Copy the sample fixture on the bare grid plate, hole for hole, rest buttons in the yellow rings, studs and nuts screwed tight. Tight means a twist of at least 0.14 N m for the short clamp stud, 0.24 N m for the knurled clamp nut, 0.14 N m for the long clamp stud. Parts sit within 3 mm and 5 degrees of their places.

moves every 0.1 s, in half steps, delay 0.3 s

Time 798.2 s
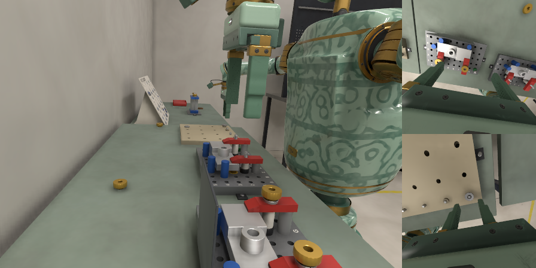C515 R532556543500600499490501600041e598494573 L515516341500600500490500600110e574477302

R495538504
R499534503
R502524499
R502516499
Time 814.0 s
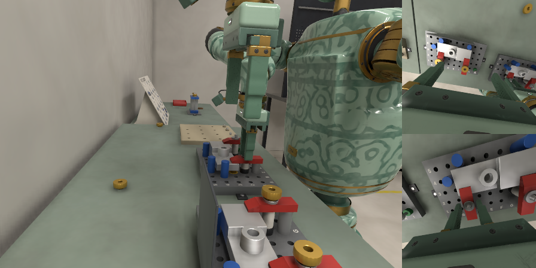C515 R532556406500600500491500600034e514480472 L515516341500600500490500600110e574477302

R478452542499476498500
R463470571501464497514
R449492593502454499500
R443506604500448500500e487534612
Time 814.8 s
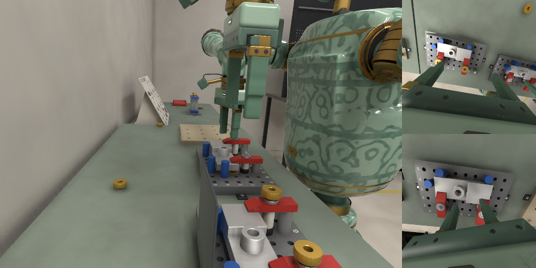C515 R521547427501600499452502588048e510479494 L515516341500600500490500600110e574477302

R436512618503444501500
R438512618503444501500
R436512617502444499500
R434512617500442500500
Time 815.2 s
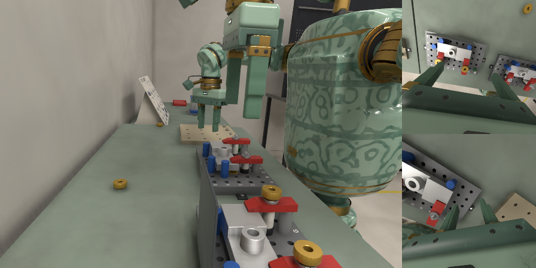C515 R507550451501600499421502561048e514487520 L515516341500600500490500600110e574477302

R436512617500444500500
R436512618501444502500
R435512619503442501500
R434512617501442502500
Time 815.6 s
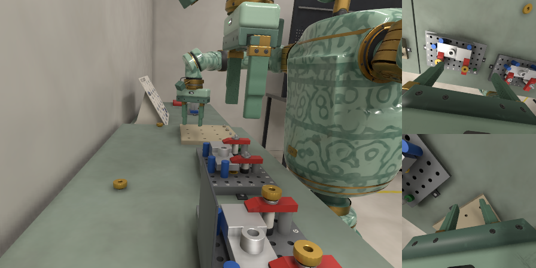C515 R493552475501600498403501524048e523493539 L515516341500600500490500600110e574477302

R434512617500444500500
R436512617501444502500
R436512617501444502500
R436512617501444502500
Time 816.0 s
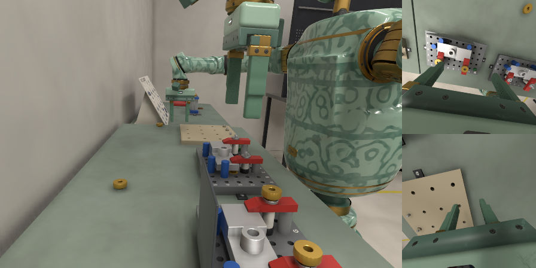C515 R479554500500600499402500483048e531497549 L515516341500600500490500600110e574477302

R436510614501444502500
R438510609501446502500
R447516594501452502500
R455522579501460502500
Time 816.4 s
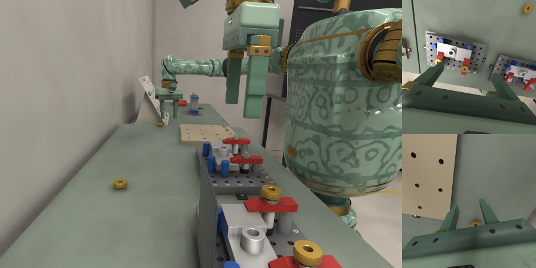C515 R466557524500600499417500445048e533500551 L515516341500600500490500600110e574477302

R470528549501470502500
R484532527501478502500
R494520510
R499508503504496503500
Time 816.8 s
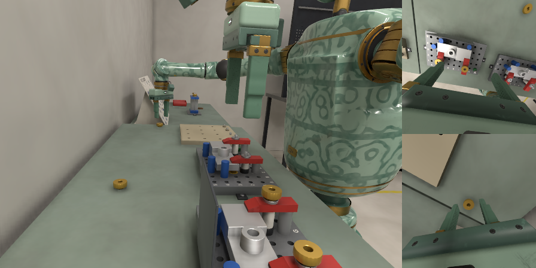C515 R455560543500600498439499421048e528503544 L515516341500600500490500600110e574477302

hold
R500500500
R498504501
R498520501
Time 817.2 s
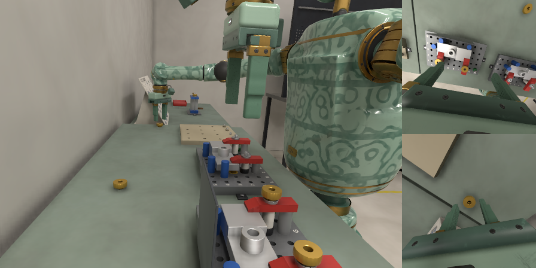C515 R454564545499600499445499417048e526505541 L515516341500600500490500600110e574477302

R498534501
R500534500
R500524500
R500512500
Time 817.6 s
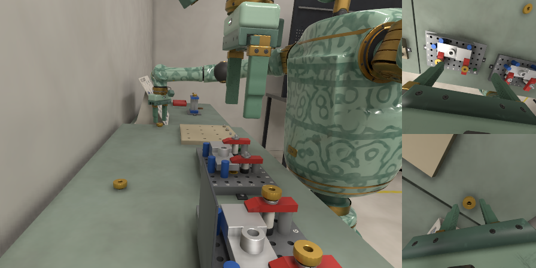C515 R454567545499600499445499417048e526505541 L515516341500600500490500600110e574477302

hold
hold
R502498499500500500460
R502498499500500500460
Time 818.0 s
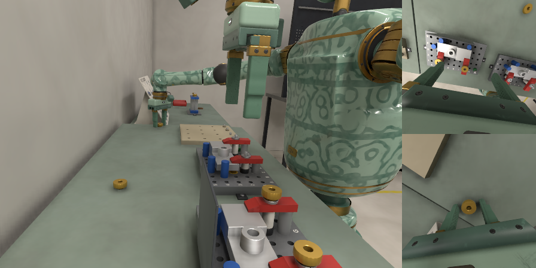C515 R453571545499600499445499417048e525508539 L515516341500600500490500600110e574477302

R500498500500500500460
R500500500500500500490
R500498500500500500490
R502498499500500500490
hold
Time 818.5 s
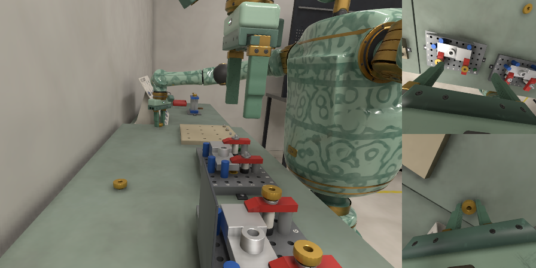C515 R453571545499600499445499417030e525508539 L515516341500600500490500600110e574477302

hold
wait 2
R503472496498492501500
R508446489498482501500
R526440466500468500500
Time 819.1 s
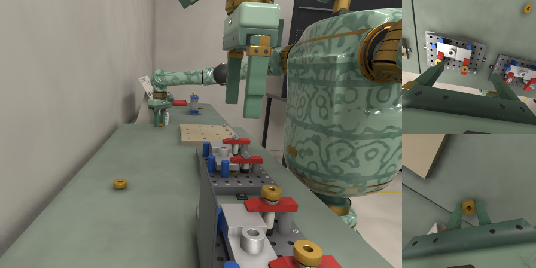C515 R453571545499600499445499417030e525508539 L515516341500600500490500600110e574477302

R544452437499456498500
R560466416499446498500e537488545
R569476403496440497500
R576480394496434497500
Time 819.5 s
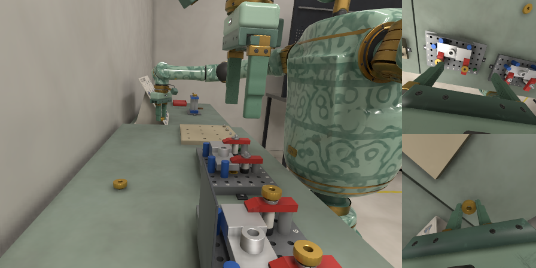C515 R457562540499600499459499409030e528505544 L515516341500600500490500600110e574477302

R577480391496432497500
R578478388499432498500
R578478388499432498500
R579478390499432498490
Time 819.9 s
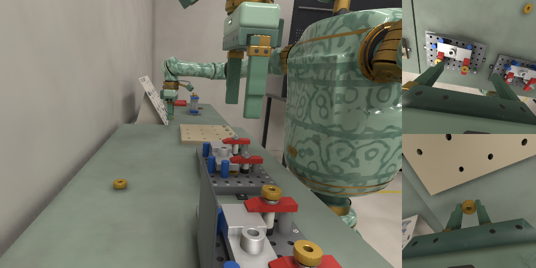C515 R471557520499600499503499400030e535504552 L515516341500600500490500600110e574477302

R580480387498430496490
R578480388498430496490
R578478388497432499500
R580476387497432499500
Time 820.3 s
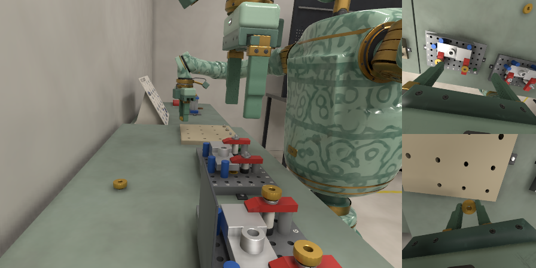C515 R487553497499600499549500413029e535504552 L515516341500600500490500600110e574477302

R580476387499430498500
R578476388500430500500
R578478388500432500500
R577478391499434498500
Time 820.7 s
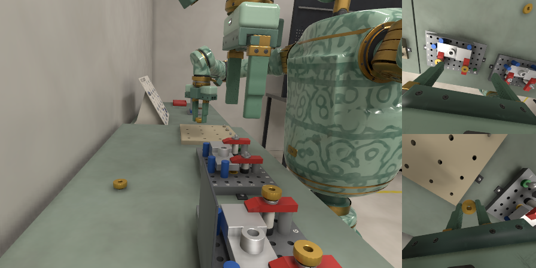C515 R503548474500600499585499447029e528504543 L515516341500600500490500600110e574477302

R574480394497434499500
R568486404498440501500
R559494419498450501500
R542510443500460500500
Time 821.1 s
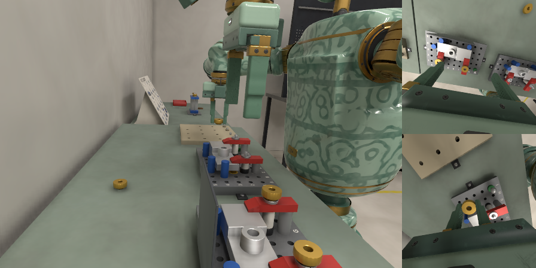C515 R519544451501600500600499493029e517503525 L515516341500600500490500600110e574477302

R524524467499472498500
R511520486499484498500
hold
hold
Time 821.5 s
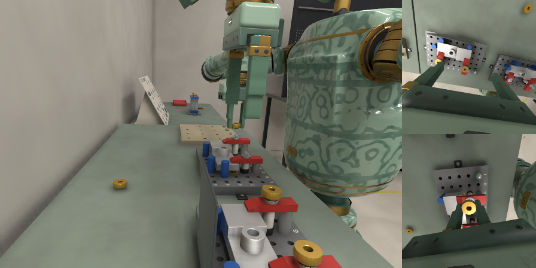C515 R529545436500600500596500526029e512504506 L515516341500600500490500600110e574477302

hold
R501500502
R499504503
R497506504
R499508503
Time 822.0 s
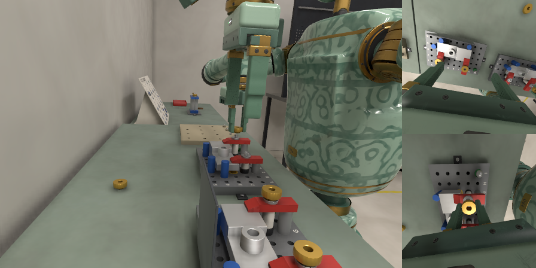C515 R530547435501600499595499531029e512507504 L515516341500600500490500600110e574477302

R501508502498500501500
R503508501
R500506500
hold
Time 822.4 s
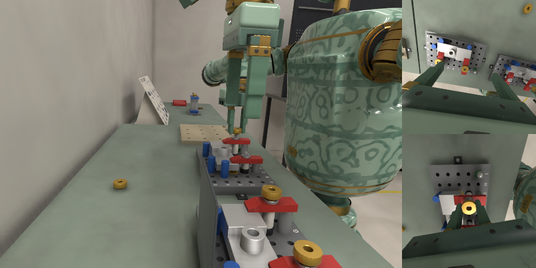C515 R529548436501600500595499530029e512508504 L515516341500600500490500600110e574477302

R502502499
hold
hold
R502502499500546500500e498490501
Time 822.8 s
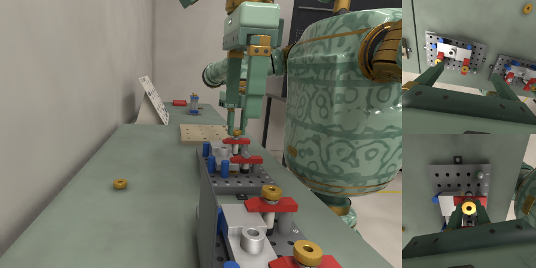C515 R529549436500600499595500531029e513509505 L515516341500600500490500600110e574477302

R502502499500594500500
R500502500500614500500
R500502500500614500500e493464503
R500502500502614499500
R501502502500616500500
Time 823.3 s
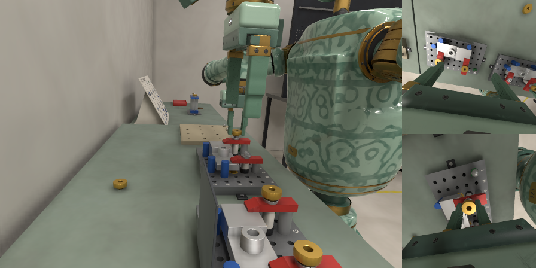C515 R529549436500600499600500499029e512506505 L515516341500600500490500600110e574477302

R501502502500616500500
R500502500502614499500
R501502502502614499500e497466499
R501502502500616500500
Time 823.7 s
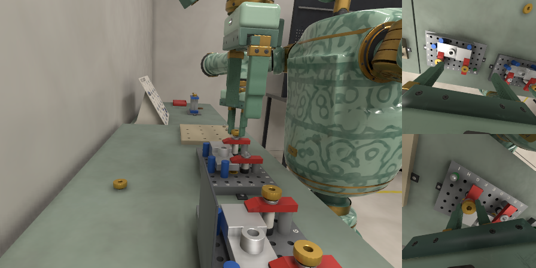C515 R529549436500600499566499425029e511497506 L515516341500600500490500600110e574477302

R501502502500614500500
R501504502502614499500
R499504503502616499500
R499504503500614500500
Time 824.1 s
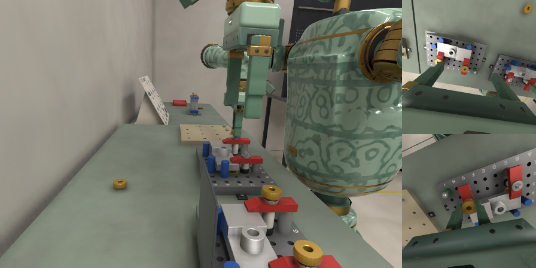C515 R529549436500600499490499401029e510489505 L515516341500600500490500600110e574477302

R499504503500614500500
R499504503502616499500e504468489
R499504503502616499500
R499504503500614500500
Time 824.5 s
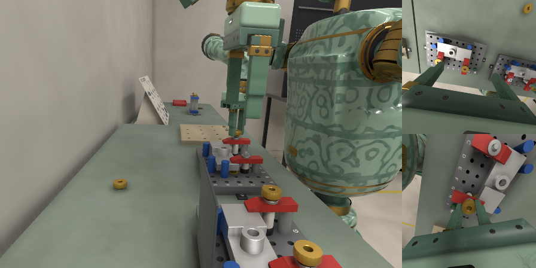C515 R529549436500600499419499441029e511480504 L515516341500600500490500600110e574477302

R499504503500616500500
R499504503502614499500
R499504503502614499500
R500504504500614500500
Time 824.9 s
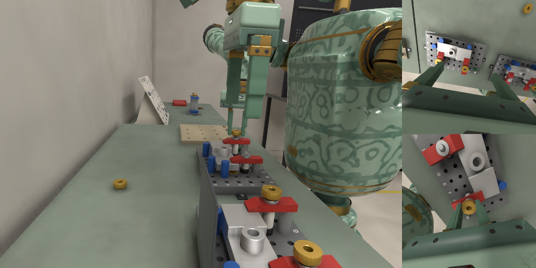C515 R530549435500600499402500520029e512472502 L515516341500600500490500600110e574477302

R498504505500614500500
R498504505502616499500
R498504505502616499500e515464480
R498502505502616499500
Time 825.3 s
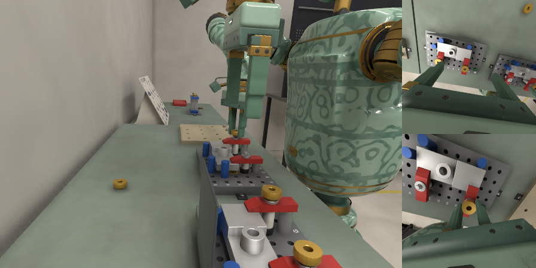C515 R530549435500600499449501586029e514463499 L515516341500600500490500600110e574477302

R498502505502614499500
R498504505503608501511
R498504505503570501500
R499500503
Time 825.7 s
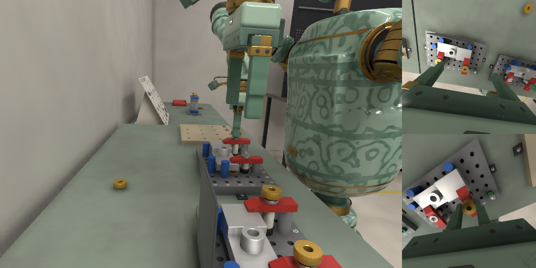C515 R530549435501600498529501596029e517455495 L515516341500600500490500600110e574477302

hold
R502498499500492500500
R502500499500454500500
R500500500500412500500
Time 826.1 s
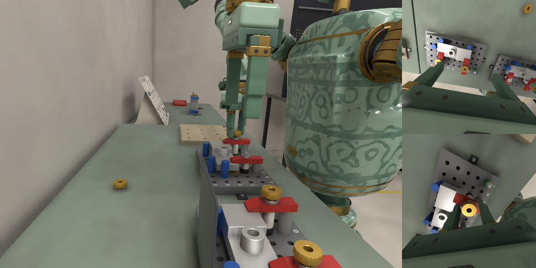C515 R529550436501600499573500569040e520449491 L515516341500600500490500600110e574477302

R500500500500388500500
R501500502500386500500e477546531
R503500501500386500500
R502500499500386500500
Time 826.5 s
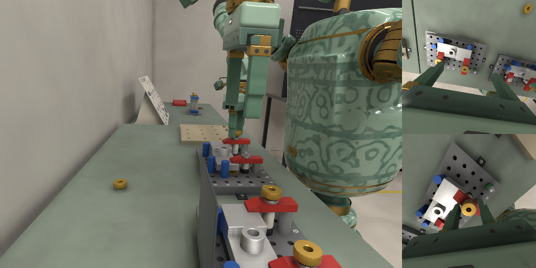C515 R529550436501600499547500588040e519453493 L515516341500600500490500600110e574477302

R502500499500384500500
R500500500500386500500
R502500499500384500500
R502500499500386500500
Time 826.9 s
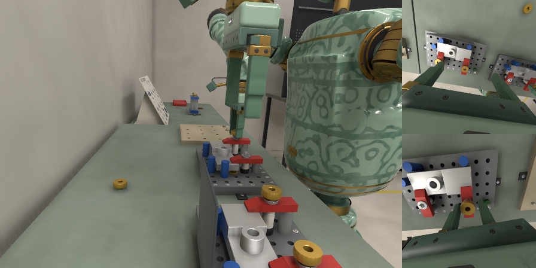C515 R529550436500600499467501594040e514462498 L515516341500600500490500600110e574477302

R502500499500386500500e490546516
R500500500500386500500
R500500500500386500500
R502500499500384500500
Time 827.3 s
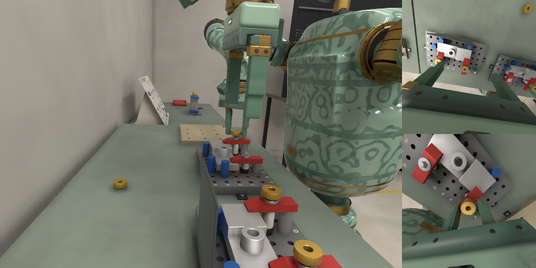C515 R529550436500600499408501539040e512470502 L515516341500600500490500600110e574477302

R502500499500386500500
R500500500500386500500e496544511
R500500500498386501500
R503500501498386501500
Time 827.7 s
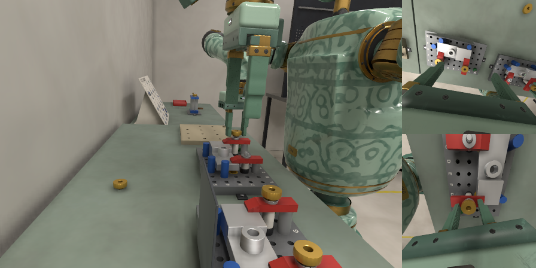C515 R529550436501600499410500457040e511479504 L515516341500600500490500600110e574477302

R503498501500386500500
R502498499500386500500
R501500497498386501500e503544501
R500500500498386501500
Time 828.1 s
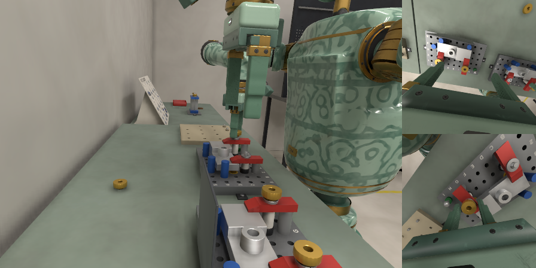C515 R529550436501600499471499404040e510488505 L515516341500600500490500600110e574477302

R501500502500386500500
R502500499501386502500e504542498
R502500499498386501500
R502500499498386501500
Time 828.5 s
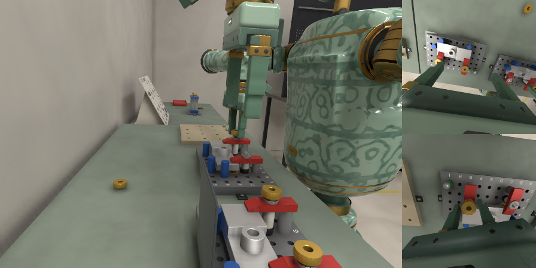C515 R529550436501600499551499414040e511496506 L515516341500600500490500600110e574477302

R500500500500384500500
R502500499500392500500e510542493
R502500499500432500500
R503500501500474500500
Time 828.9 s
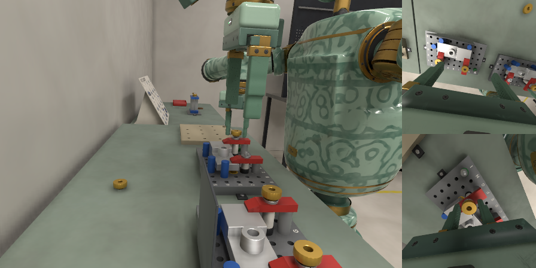C515 R529550436501600499598499479040e512505506 L515516341500600500490500600110e574477302

hold
hold
R500498500500502500460
hold
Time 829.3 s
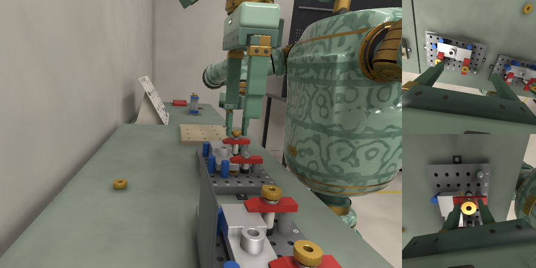C515 R529550436501600499595499531040e513510505 L515516341500600500490500600110e574477302

hold
hold
R501500502501508502500
R501500502500546500500
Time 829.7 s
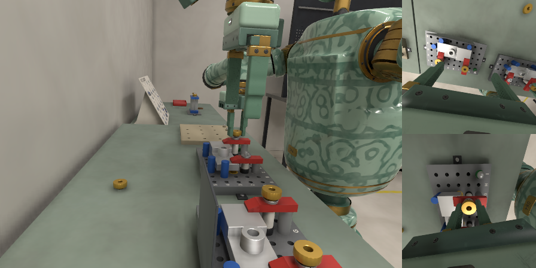C515 R529550436501600499595499530030e513510505 L515516341500600500490500600110e574477302

R501500502500588500500
R501500502500610500500
R501500502500616500500e493462503
R501500502500614500500
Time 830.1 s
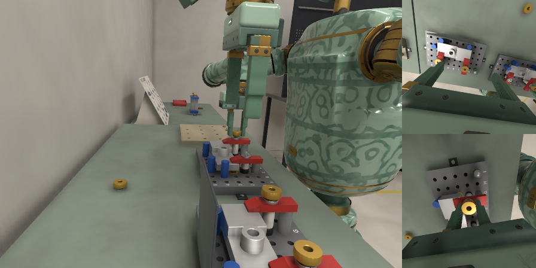C515 R529550436501600499600499509029e513509505 L515516341500600500490500600110e574477302

R501500502500616500500
R501500502502614499500
R501500502502614499500e496462497
R501500502502614499500
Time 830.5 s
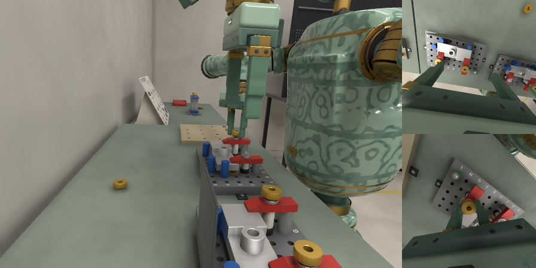C515 R529550436500600499574499432029e511500506 L515516341500600500490500600110e574477302

R501500502502614499500
R501500502502614499500
R501500502502614499500
R501500502502614499500e500466496
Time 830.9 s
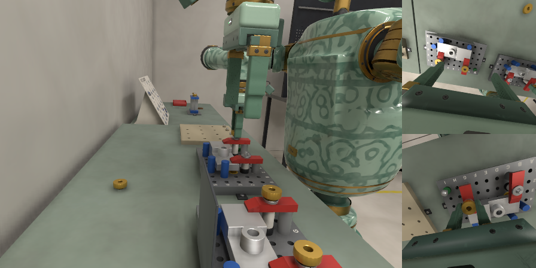C515 R529550436500600499499499400029e510492506 L515516341500600500490500600110e574477302

R501500502502616499500
R501500502500616500500
R499500503500614500500
R499500503502614499500
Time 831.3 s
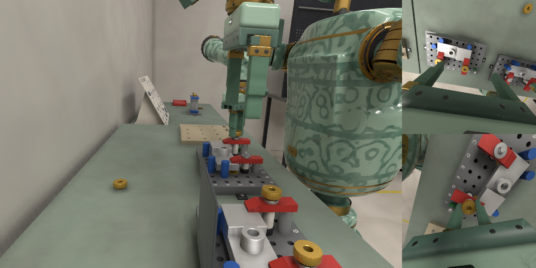C515 R529550436500600499426499433029e510483505 L515516341500600500490500600110e574477302

R499500503502614499500
R499500503500614500500
R499500503500616500500e508464489
R499500503500616500500
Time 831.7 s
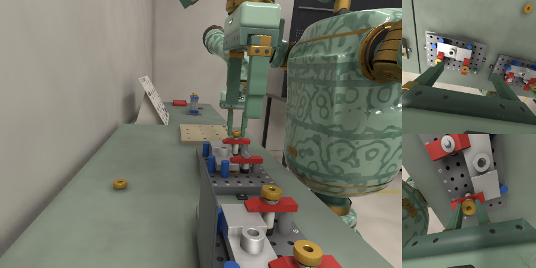C515 R530550436500600499400500510029e511475503 L515516341500600500490500600110e574477302

R497500504500616500500
R497500504500614500500
R497500504500616500500
R497500504500614500500
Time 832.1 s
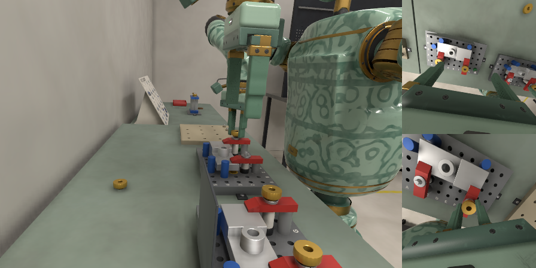C515 R530550435500600499440501580029e513466500 L515516341500600500490500600110e574477302

R498500505500614500500
R496500506500614500500
R496500506502608499511
R496500506503570501500
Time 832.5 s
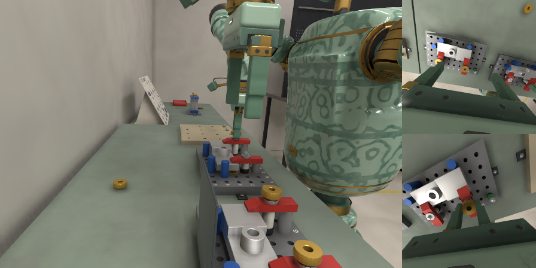C515 R530550435501600499519501598029e516458496 L515516341500600500490500600110e574477302

R499500503501526502500
hold
R502498499500490500500
R502498499500452500500
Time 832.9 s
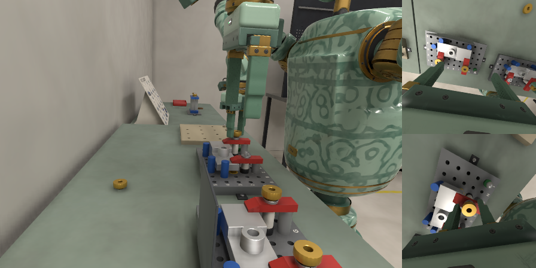C515 R529550436501600499573500569040e520450491 L515516341500600500490500600110e574477302

R500500500500412500500e478538528
R500500500499390498500
R500500500499386498500
R502500499500386500500
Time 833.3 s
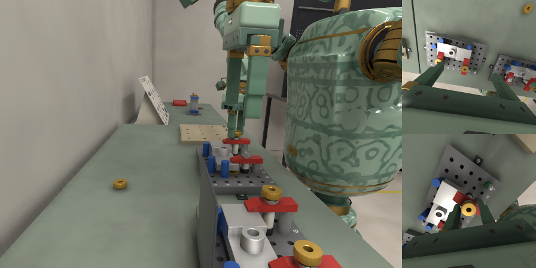C515 R529550436500600499556500583040e519451492 L515516341500600500490500600110e574477302

R503500501500386500500
R503500501500386500500
R502500499500384500500
R502500499500386500500
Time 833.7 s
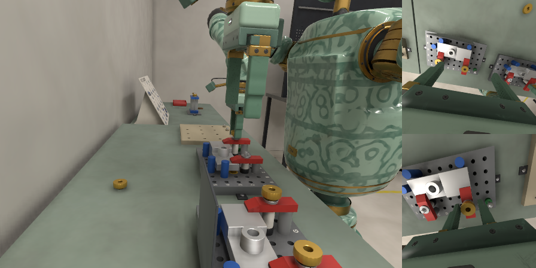C515 R529550436501600499477501597040e515460498 L515516341500600500490500600110e574477302

R502500499500384500500e489548514
R500500500500386500500
R500500500500386500500
R502500499498386501500
